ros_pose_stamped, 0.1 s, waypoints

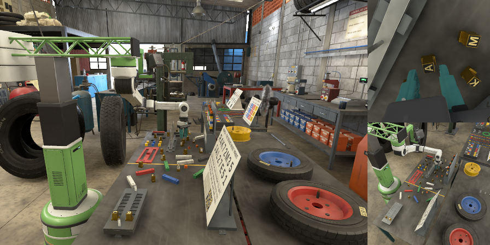R 659 346 62, 0 0 -100, 73 68 0, 32. Base. Camera 742 -1265 588, -5 97 -25, 100 5 1
pose: {position: {x: 0.6586, y: 0.3460, z: 0.0623}, orientation: {x: 0.401, y: 0.916, z: 0.001, w: 0.000}}
gripper: {position: 0.0324}
base: {forward: 0.0000, left: 0.0000, turn_left: 0.000}

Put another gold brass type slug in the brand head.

pose: {position: {x: 0.6586, y: 0.3460, z: 0.0383}, orientation: {x: 0.406, y: 0.914, z: 0.002, w: 0.000}}
gripper: {position: 0.0004}
base: {forward: 0.0003, left: -0.0001, turn_left: 0.000}
